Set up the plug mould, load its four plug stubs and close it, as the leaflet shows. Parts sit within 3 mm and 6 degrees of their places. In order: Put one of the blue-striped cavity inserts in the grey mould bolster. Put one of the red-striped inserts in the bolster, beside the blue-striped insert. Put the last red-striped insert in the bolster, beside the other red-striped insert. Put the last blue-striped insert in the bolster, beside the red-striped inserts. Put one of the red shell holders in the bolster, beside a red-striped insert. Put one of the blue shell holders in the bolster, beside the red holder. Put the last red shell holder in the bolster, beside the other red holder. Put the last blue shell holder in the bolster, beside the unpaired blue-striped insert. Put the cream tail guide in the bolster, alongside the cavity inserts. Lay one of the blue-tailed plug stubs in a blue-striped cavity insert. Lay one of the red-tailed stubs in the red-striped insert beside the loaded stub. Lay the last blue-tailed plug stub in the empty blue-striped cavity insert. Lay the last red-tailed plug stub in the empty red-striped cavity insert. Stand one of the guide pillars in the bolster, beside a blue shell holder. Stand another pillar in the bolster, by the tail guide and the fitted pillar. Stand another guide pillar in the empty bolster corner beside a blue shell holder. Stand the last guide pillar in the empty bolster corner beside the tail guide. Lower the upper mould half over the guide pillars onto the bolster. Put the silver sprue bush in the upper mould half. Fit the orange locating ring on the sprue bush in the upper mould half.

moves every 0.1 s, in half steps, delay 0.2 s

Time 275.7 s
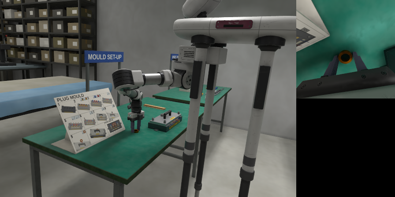C513 R485629575501600500564500576040e472534494

R500500500500500500490
R500500500500500500490
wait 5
R500480500
R500456500
R506430506500502500500e506462494
R516416517
R532416536500502500500
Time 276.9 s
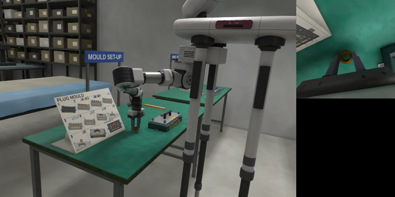C513 R485623575500600500565500576040e473531494

R549426553500502500500
R563444569500504500500
R571462576
R577478582500502500500
R579486583500502500500
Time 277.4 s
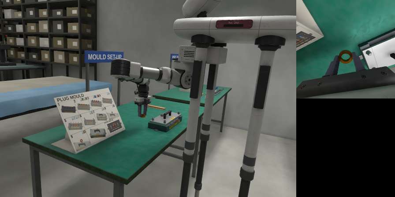C513 R497605588500600500566500575040e468523504

R577490584500504500500
R576492583
R577496582
R578500580500502500500
R569508575e515522621
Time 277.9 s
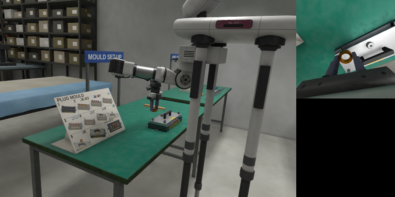C513 R514601608499600499568501573040e459524540

R558516563
R535526538503502499500
R514530516
R502522504
R500508500
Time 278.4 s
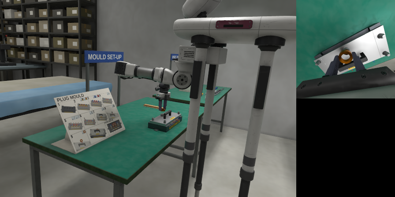C513 R531605625499600500569501572040e463529569

hold
hold
R500510500498500499500
R500520500
R500522500
R500516500
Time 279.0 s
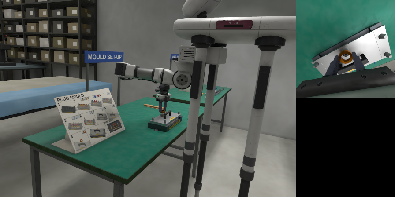C513 R531608625500600500569500572040e463531569

R500514500
R500514500
hold
hold
hold
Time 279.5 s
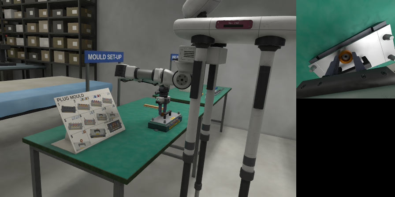C513 R531612625500600499569500572040e463533570

R500504500
R500510500
R500514500
R500512500500500500510
R500508500500500500508
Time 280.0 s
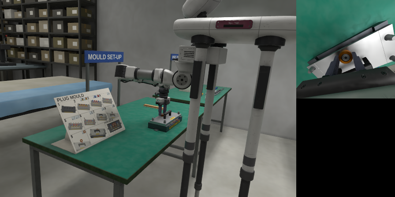C513 R531614625500600499569501572040e463534570

hold
hold
hold
hold
hold
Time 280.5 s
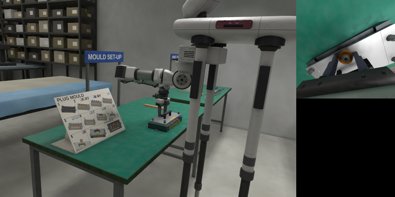C513 R531616625500600499569500572048e463535570

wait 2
R500480500
R500456500500500500520
R500432500
R500416500
R500410500
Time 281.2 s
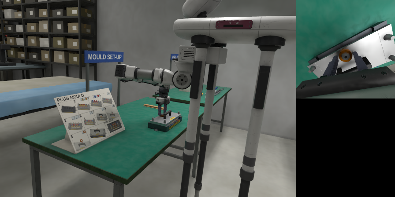C513 R531611625500600499569500572048e463532570

R500416500
R499436502
R499456502
R500478500
hold
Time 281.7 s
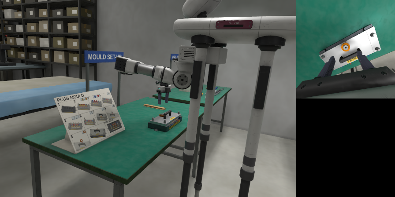C513 R531591625500600500569500572068e463521567

hold
hold
hold
hold
hold
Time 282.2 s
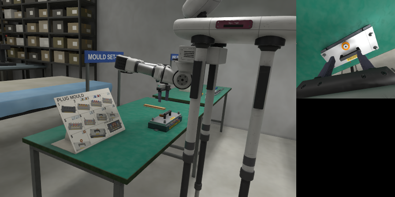C513 R531588625500600499569501572068e464519567

hold
hold
hold
hold
hold
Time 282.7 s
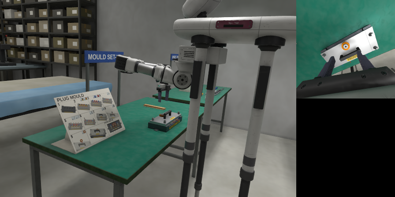C513 R531588625500600499569501572068e464519567

done
